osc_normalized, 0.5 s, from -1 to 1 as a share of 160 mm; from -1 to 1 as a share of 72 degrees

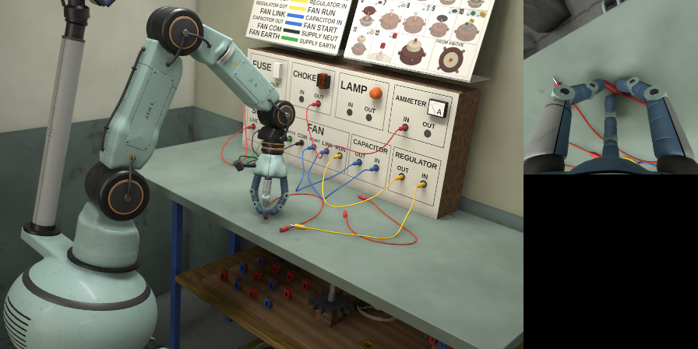R 344 -111 22, -15 -12 -98, 78 59 -19, 20, tips 0 -18 147, 15 9 147, -16 9 146. Base. Camera -693 -1108 630, 67 66 -34, 72 -69 7

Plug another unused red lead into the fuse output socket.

[-0.001, -0.003, -0.018, 0.000, 0.000, 0.000, 0.72, 0.000, 0.000, 0.000, 0.000, 0.000, 0.000, 0.000, 0.000, 0.000, 0.000, 0.000, 0.000]
